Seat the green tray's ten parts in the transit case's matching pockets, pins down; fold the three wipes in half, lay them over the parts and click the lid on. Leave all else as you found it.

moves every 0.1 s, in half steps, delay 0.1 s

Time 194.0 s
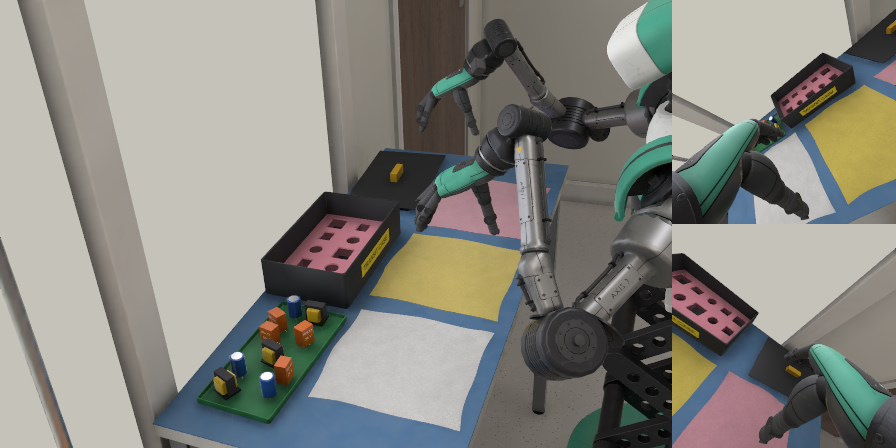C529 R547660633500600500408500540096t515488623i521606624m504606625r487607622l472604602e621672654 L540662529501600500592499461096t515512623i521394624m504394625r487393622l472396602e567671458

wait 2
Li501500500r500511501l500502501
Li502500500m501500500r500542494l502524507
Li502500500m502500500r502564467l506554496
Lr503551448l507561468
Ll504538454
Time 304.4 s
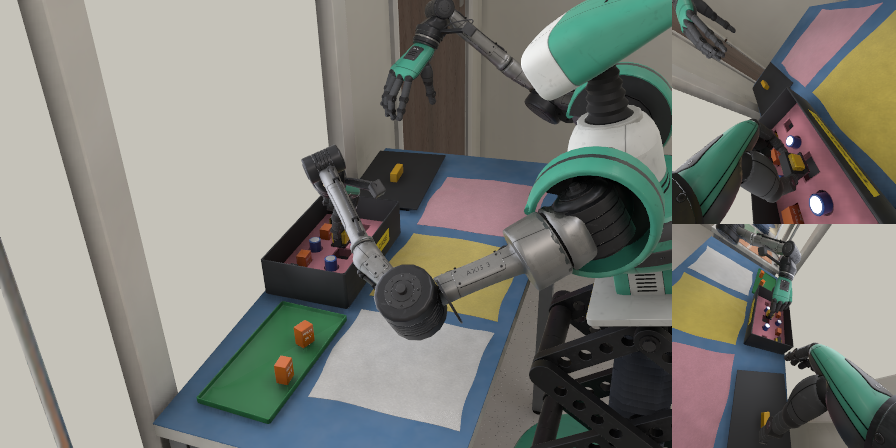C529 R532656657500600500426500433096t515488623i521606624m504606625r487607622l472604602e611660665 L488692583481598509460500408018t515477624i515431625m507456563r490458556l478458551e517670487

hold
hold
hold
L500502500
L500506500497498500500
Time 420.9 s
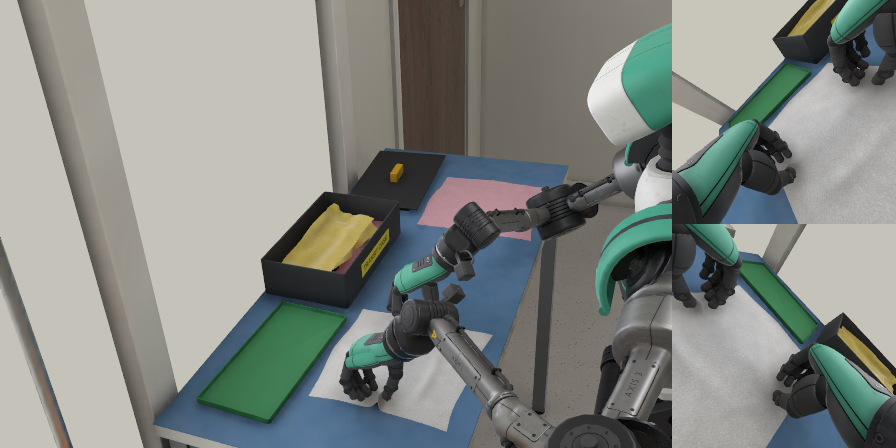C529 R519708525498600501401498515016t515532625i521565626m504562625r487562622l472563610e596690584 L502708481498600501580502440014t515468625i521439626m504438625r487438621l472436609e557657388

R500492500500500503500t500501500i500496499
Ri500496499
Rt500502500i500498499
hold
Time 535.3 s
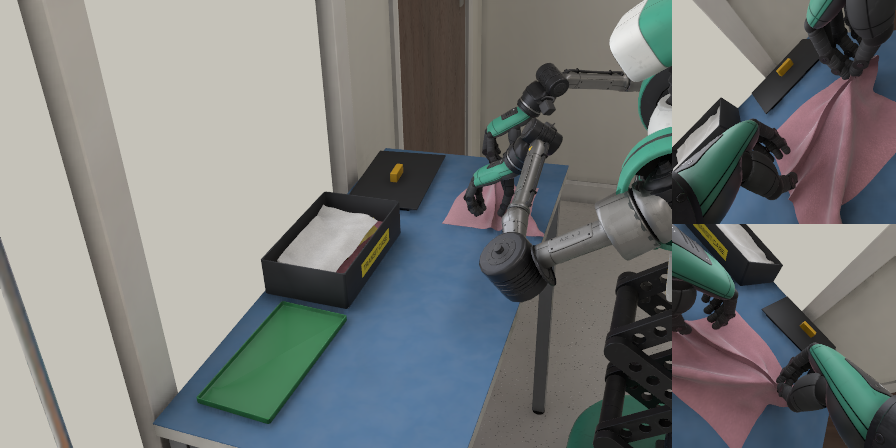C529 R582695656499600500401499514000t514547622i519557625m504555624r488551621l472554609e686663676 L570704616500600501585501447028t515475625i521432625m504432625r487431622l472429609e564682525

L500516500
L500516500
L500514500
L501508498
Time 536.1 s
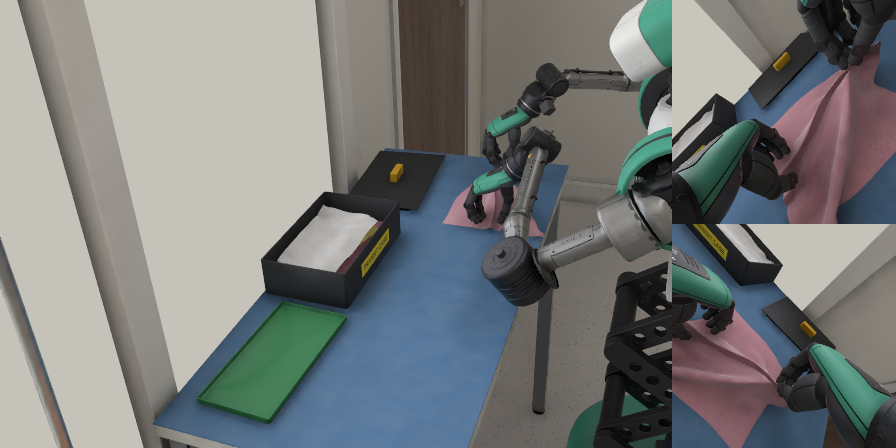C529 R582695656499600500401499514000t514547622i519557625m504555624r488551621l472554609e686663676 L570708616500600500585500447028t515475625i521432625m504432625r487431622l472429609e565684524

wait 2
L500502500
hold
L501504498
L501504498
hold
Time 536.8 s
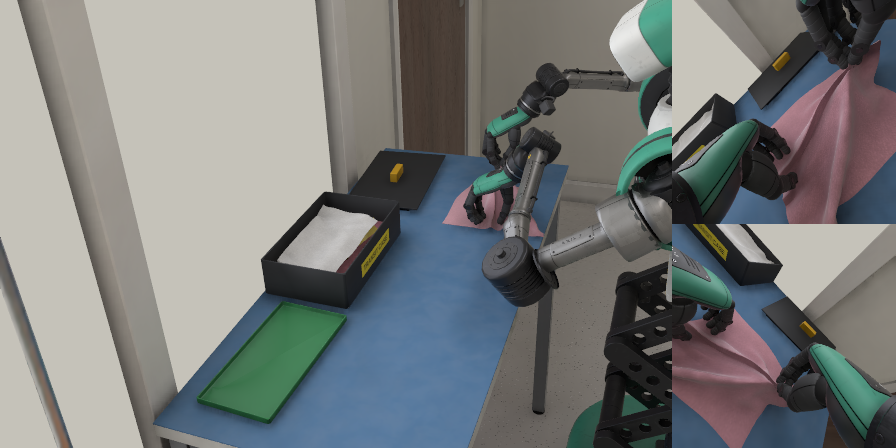C529 R582695656499600500401499514000t514547622i519557625m504555624r488551621l472554609e686663676 L570709616500600500585500447028t515475624i521432625m504432625r487431622l472429609e565684524

L500504500
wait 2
Lt500495500i500505500m500505500r500505500l500505500
hold
L501504498i500506500m500505500r500505500l500505500
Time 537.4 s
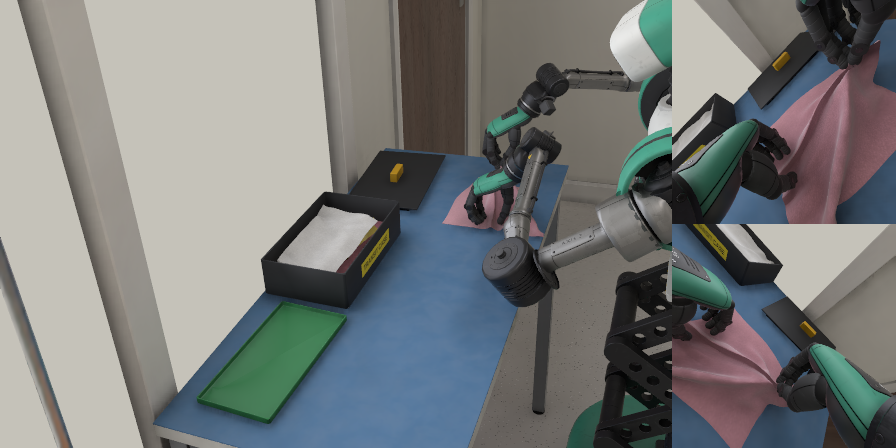C529 R582695656499600500401499514000t514547622i519557625m504555624r488551621l472554609e686663676 L570708616501600500585500447024t515474625i521434626m504435625r487433622l472432609e565684524

L500502500t500494500i500506500m500505500r500505500l500505500
Lt500494500i500506500m500505500r500505500l500505500
Lt500493500i500506500m500505500r500505500l500505500
L498504499t501497499i500506500m500505500r500506500l501505500
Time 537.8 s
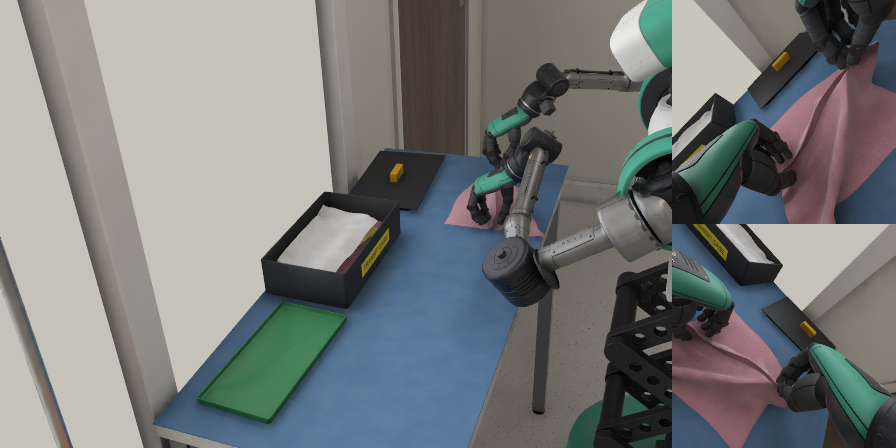C529 R582695656499600500401499514000t514547622i519557625m504555624r488551621l472554609e686663676 L570708616501600500585499447016t514472625i521441626m504441625r487440622l472438609e565684524

Li500506500m500505500r500506500l501505500
Li500507500m500505500r500506500l500505500
L497502500i500507499m500505500r500506500l500505500
Li500507498m500505500r500506500l500505500
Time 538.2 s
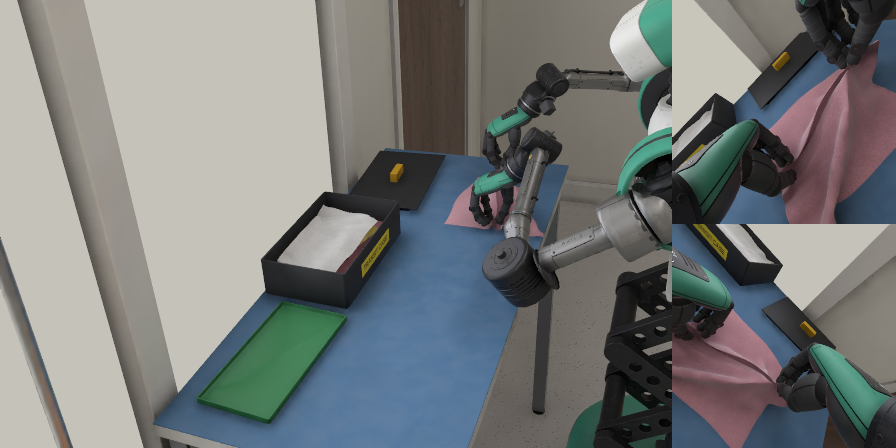C529 R582695656499600500401499514000t514547622i519557625m504555624r488551621l472554609e686663676 L570708616500600500585500447008t515470625i521447626m504447626r487447622l472444609e565684524

L500502500m500506500r500505500l500505500
Lt500491498i499503499m500502499l500504500
Lt502480494i499507497m500504497
Lt503471488i498514493m501507495
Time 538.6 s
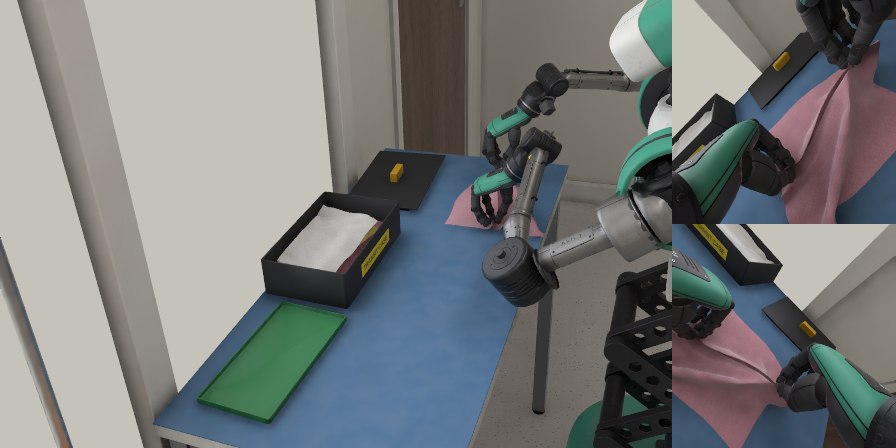C529 R581695656499600500401499514000t514547622i519557625m504555624r488551621l472554609e686663676 L570709616500600500585500447000t515467624i521453625m504451625r487452622l472450609e565684524

Lt504470487i498516493
L500504500
Lt504473488i497517492m500507497
Lt504472487m500508496
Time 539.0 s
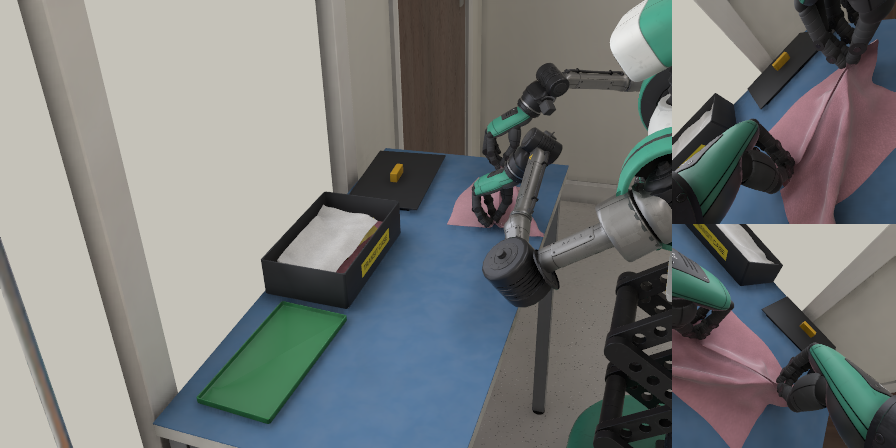C529 R582695656499600500401499514000t514547622i519557625m504555624r488551621l472554609e686663676 L570709616500600500585500447000t514462623i521454624m505452624r487453622l472451609e565684524

hold
L501502498m501509497
hold
L502502497m502509496
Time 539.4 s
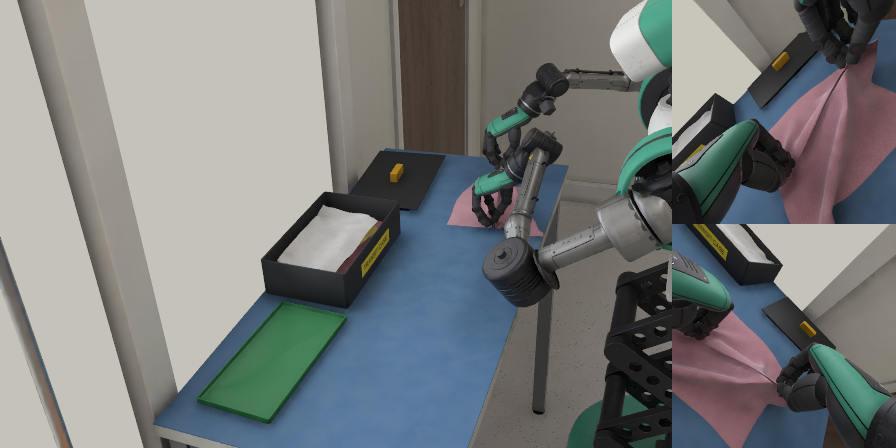C529 R582695656499600500401499514000t514547622i519557625m504555624r488551621l472554609e686663676 L570709616500600500585500447000t513459622i521456623m502453625r487453622l472451609e565685524

Lt506475488
L502504497
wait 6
L500502497
hold
hold
L501502498
hold
hold
L501500498
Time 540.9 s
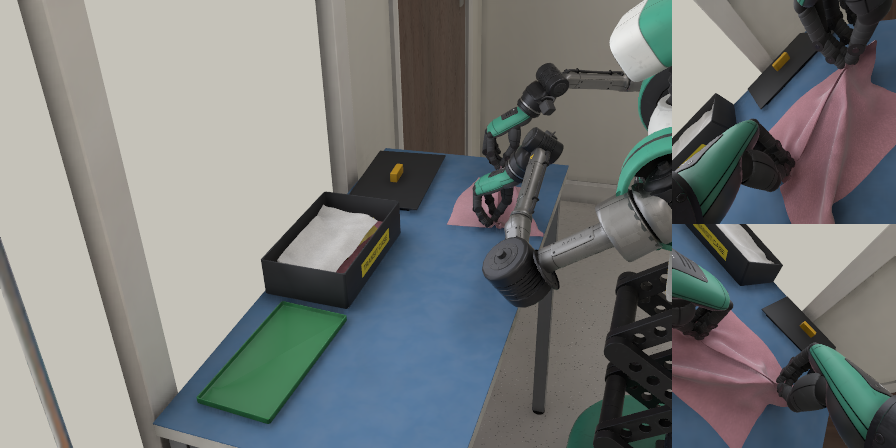C529 R582695656499600500401499514000t514547622i519557625m504555624r488551621l472554609e686663676 L571708615500600500585500447000t512457622i521455624m502452626r487453622l472451609e565685524

hold
L501498498
L500496500
L498492499
L498492499499500502500
L500490500
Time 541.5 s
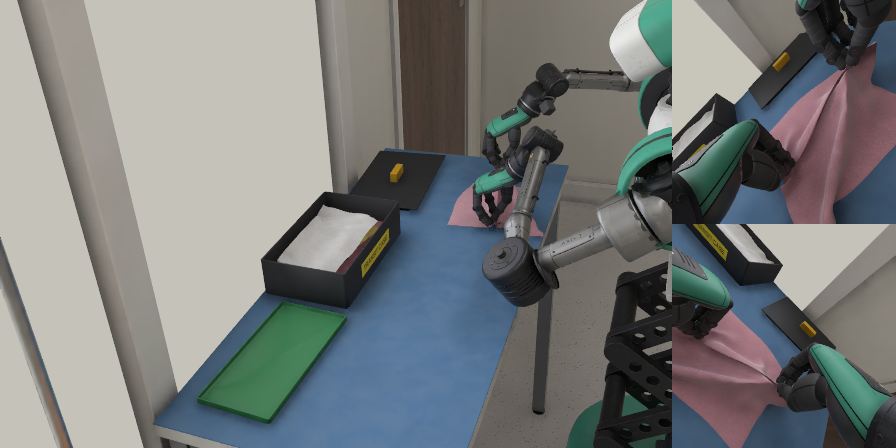C529 R582695656499600500401499514000t514547622i519557625m504555624r488551621l472554609e686663676 L571707615500600500585500447000t512456622i521455624m502452626r487453622l472451609e565684525

L499490502t506477489
L497488500
L497486500m503510495
L498486499e492488501
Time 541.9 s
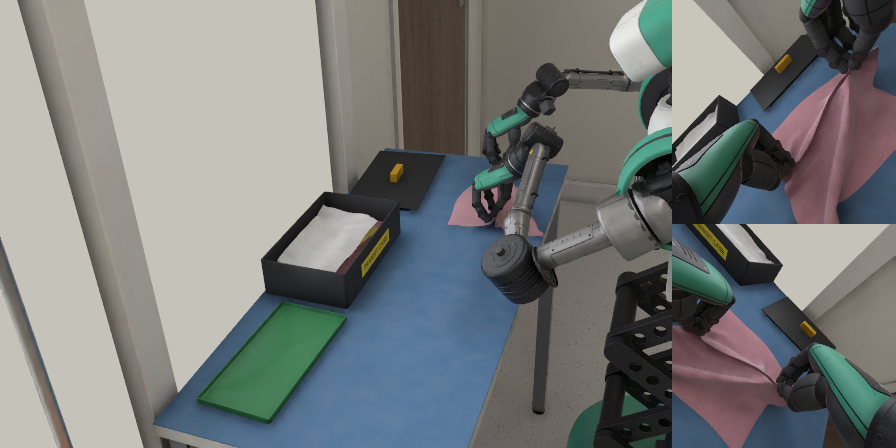C529 R582695656499600500401499514000t514547622i519557625m504555624r488551621l472554609e686663676 L570705615500600499585500447000t512456622i521455624m502452626r487453622l472451609e564683525

L497486500e487482500
L496486499e487480500
L496488499e487480500
L498490499e488480499
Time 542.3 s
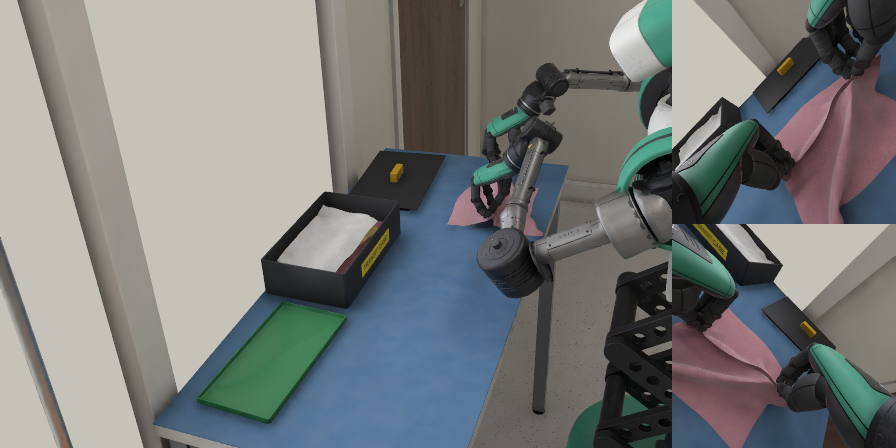C529 R582695656499600500401499514000t514547622i519557625m504555624r488551621l472554609e686663676 L569703615500600499585500447000t512455621i521456624m502452626r487453622l472451609e562680526

Le491484498
L500496500
hold
hold
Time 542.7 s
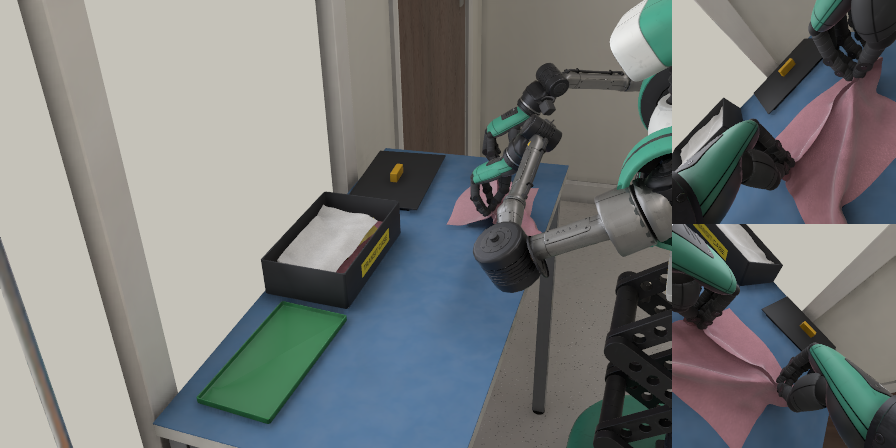C529 R582695656499600500401499514000t514547622i519557625m504555624r488551621l472554609e686663676 L569702615500600499585500447000t512455621i521456624m502452626r487453622l472451609e561677526

L500498500
R500498500 L500496500500502500500
R500496500 L498490499e491488498
R500496500 L497486500500504500500e487480497
R500494500 L494484501500504500500e485476496
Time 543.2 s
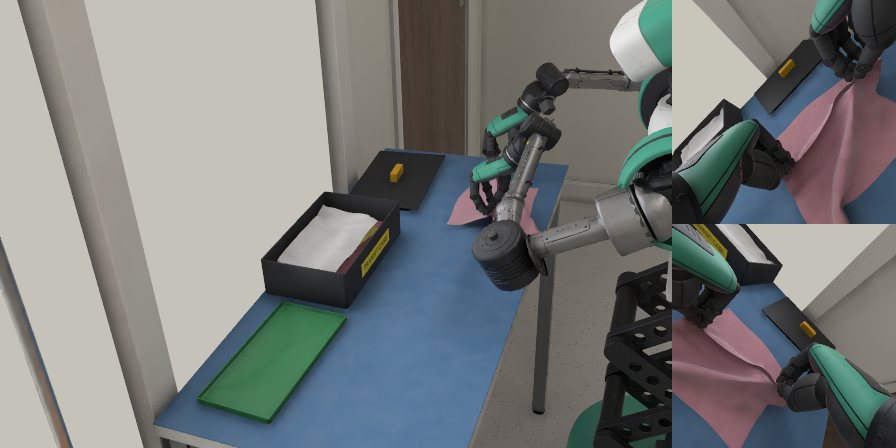C529 R581695656499600500401499514000t514547622i519557625m504555624r488551621l472554609e686663676 L569700615500600499584500446000t512455621i521456624m502452626r487453622l472451609e560676525

R500492500 L494482501501504498500e488476496
R501490498 L496480499501504498500
R501490498500498500500 L496478499500506500500
R498488499 L496480499500506500500
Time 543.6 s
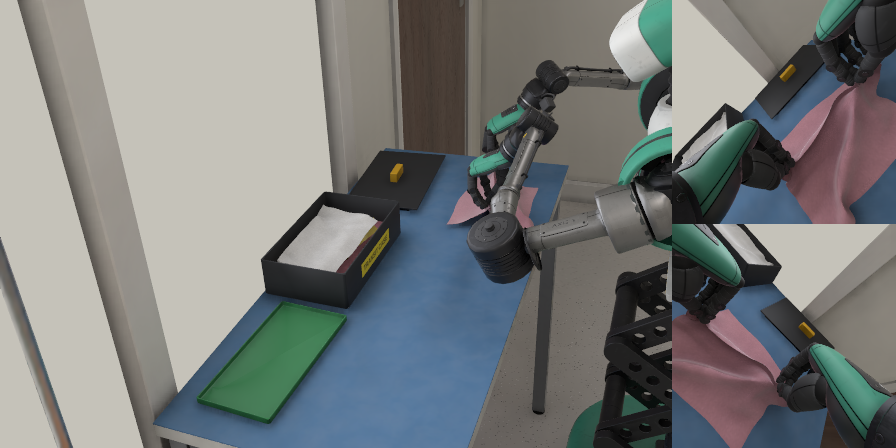C529 R582693656499600500401499513000t514547622i519557625m504555624r488551621l472554609e686662677 L568697615500600500583500444000t512455621i521456624m502452626r487453622l472451609e558672525

R499488502 L494482501500506500500
R499490502 L494482501
R500492500 L494480501502504501500
R500494500 L497482500502504501500
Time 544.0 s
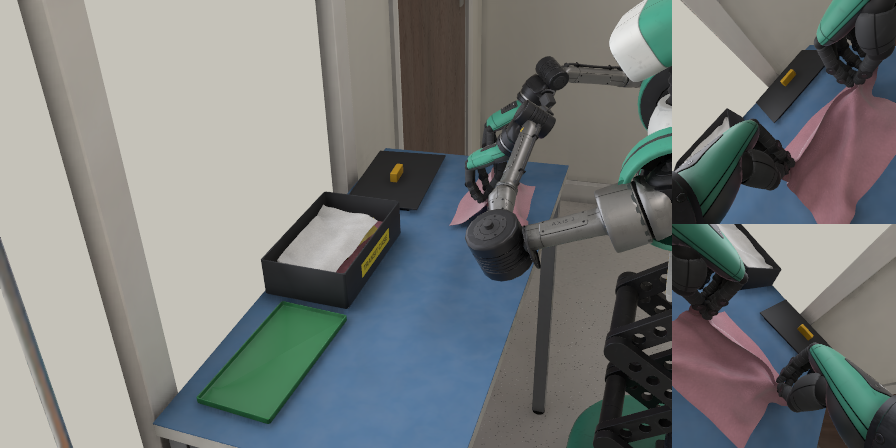C529 R581691656499600500401499513000t514547622i519557625m504555624r488551621l472554609e686661677 L567693615500600500581500441000t512455621i521456624m502452626r487453622l472451609e557670524

R500494500 L497484500500504500500
L497488500
L497494500500502500500
L500498500
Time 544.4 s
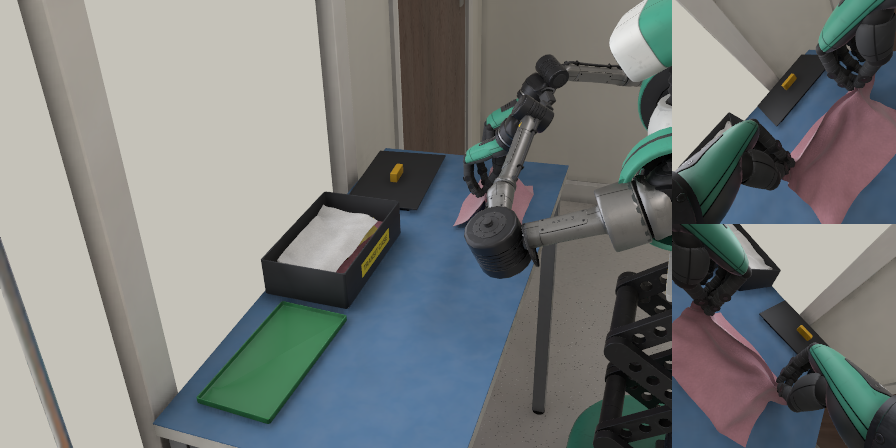C529 R581690656499600500401499513000t514547622i519557625m504555624r488551621l472554609e685661677 L566690616500600500579500439000t512455621i521456624m502452626r487453622l472451609e556669524

hold
hold
R501496498 L500496500
R500490500 L498492499
R498482499 L498484499
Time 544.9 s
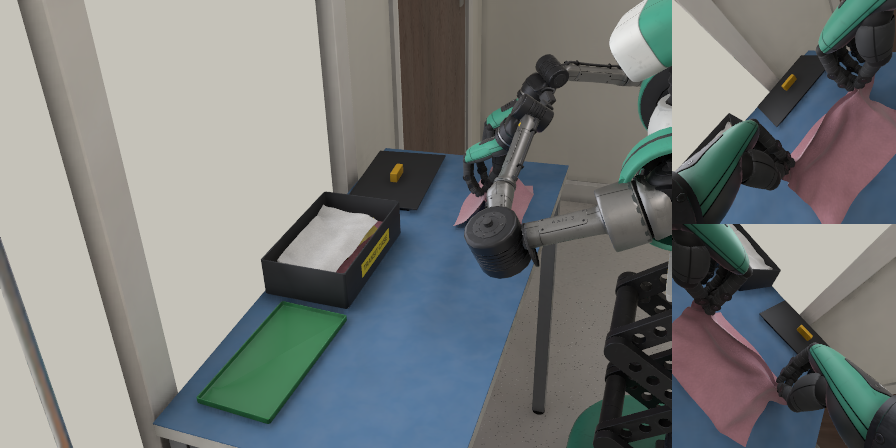C529 R581690656499600500401499513000t514547622i519557625m504555624r488551621l472554609e685661677 L566690616500600500579501439000t512455621i521456624m502452626r487453622l472451609e556669524

R498476499 L498476499
R498470499500498503500 L498468499502500501500
R498468499 L497466500
R498468499 L498468499e493478502
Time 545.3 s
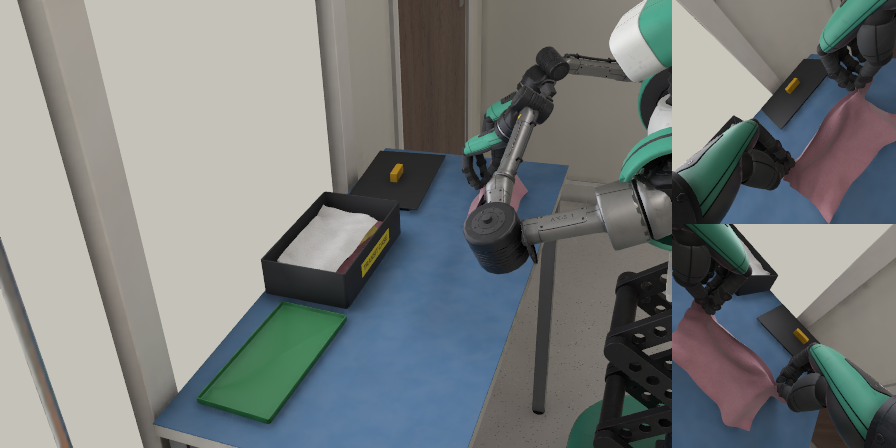C529 R581684656498600500401498512000t514547622i519557625m504555624r488551621l472554609e684660678 L565684616499600501579501439000t512455621i521456624m502452626r487453622l472451609e556667525

R498468499 L496468499502502501500e488466499
R497466498 L494466498e487458495
R495468496499500502500 L494468498e490466497
R489470494500500503500 L488470493500500503500
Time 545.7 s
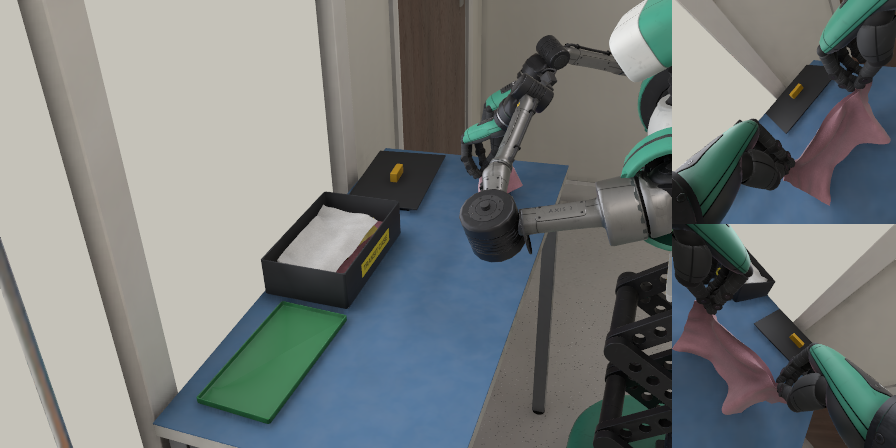C529 R580678656498600500401498512000t514547622i519557625m504555624r488551621l472554609e682658679 L564678615498600502578502438000t512455621i521456624m502452626r487453622l472451609e554661525

R482474491500500503500 L483474489
R474476488500500503500 L475474486502500501500
R470478484500500503500 L470478484502500501500
R468480483502500504500 L466480481503500502500
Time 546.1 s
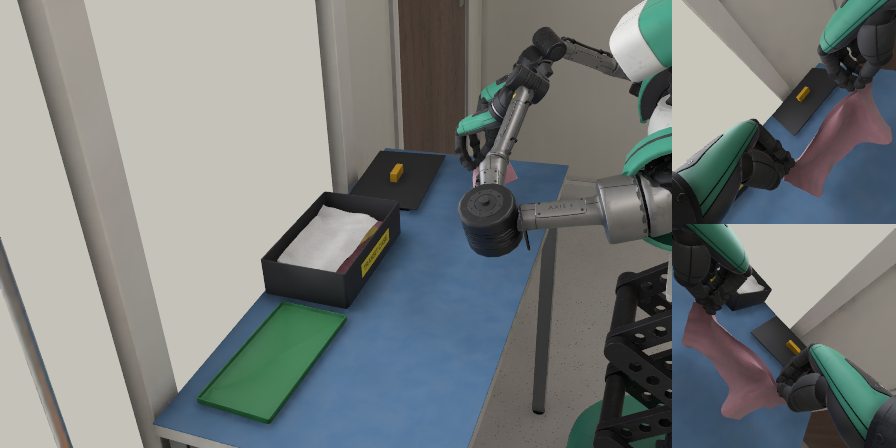C529 R576673654496600500401496512000t514547622i519557625m504555624r488551621l472554609e675661679 L560673613497600502578504438000t512455621i521456624m502452626r487453622l472451609e552657523

R468480480 L468480483
R471480482500500503500 L471482482502500504500
R474482485499500504500 L474482485
R480488490 L481486488
